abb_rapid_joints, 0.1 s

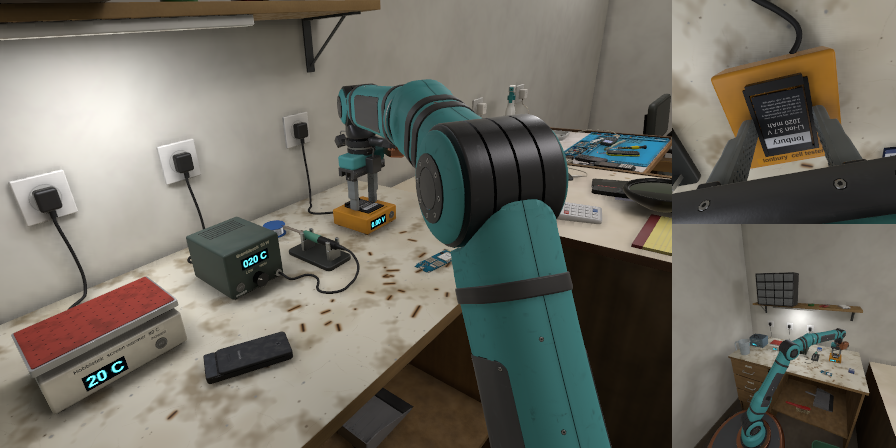R joints -9 28 67 0 85 144, 919 142 59, 0 0 -100, 71 -70 0, 55. Camera -16 194 424, 91 2 -41, -1 -100 -8
MoveAbsJ [-9.3,27.6,66.8,0.3,85.2,144.0], vmax, fine, tool0;
g_MoveTo 55.0;

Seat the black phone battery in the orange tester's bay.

MoveAbsJ [-9.3,27.7,66.6,0.2,85.4,144.0], vmax, fine, tool0;
g_MoveTo 56.2;
